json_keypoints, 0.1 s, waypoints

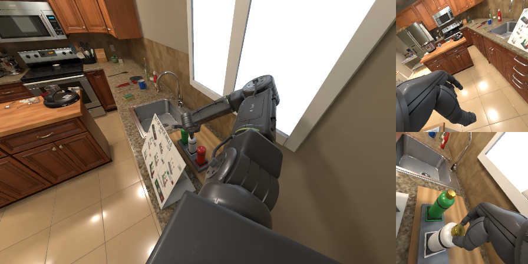R 353 -570 1095, 0 0 -100, 26 -97 0, 11, tips 12 22 104, 13 54 105, 6 38 52, -8 35 48, -18 35 43. L 426 346 1253, -9 -24 -97, -94 34 0, 37, tips 12 -5 104, 13 -73 106, 5 -37 62, -9 -34 55, -18 -33 50. Base. Head -65 42. Camera 87 -77 1620, 32 -68 -67, -91 -42 0
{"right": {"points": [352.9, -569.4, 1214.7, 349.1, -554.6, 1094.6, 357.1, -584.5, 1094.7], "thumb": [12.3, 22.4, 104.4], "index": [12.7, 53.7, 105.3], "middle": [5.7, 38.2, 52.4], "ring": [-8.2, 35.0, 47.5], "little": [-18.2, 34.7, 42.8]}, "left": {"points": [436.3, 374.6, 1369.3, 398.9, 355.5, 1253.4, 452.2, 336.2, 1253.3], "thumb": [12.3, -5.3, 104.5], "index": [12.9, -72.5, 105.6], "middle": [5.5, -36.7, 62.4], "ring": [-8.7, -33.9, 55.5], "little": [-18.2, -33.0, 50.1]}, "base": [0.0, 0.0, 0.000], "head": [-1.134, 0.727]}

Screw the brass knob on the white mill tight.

{"right": {"points": [353.9, -570.0, 1215.2, 351.2, -560.2, 1095.2, 356.6, -579.4, 1095.2], "thumb": [14.3, 31.9, 101.9], "index": [14.2, 45.2, 102.8], "middle": [5.7, 36.9, 53.6], "ring": [-8.2, 35.1, 47.4], "little": [-17.5, 33.9, 43.5]}, "left": {"points": [436.7, 375.1, 1369.0, 398.8, 356.0, 1253.1, 452.9, 336.4, 1253.0], "thumb": [12.2, -4.6, 104.5], "index": [12.9, -73.2, 105.6], "middle": [4.7, -36.2, 62.2], "ring": [-8.7, -34.0, 55.6], "little": [-18.0, -33.1, 50.1]}, "base": [0.0, -0.1, 0.001], "head": [-1.127, 0.727]}
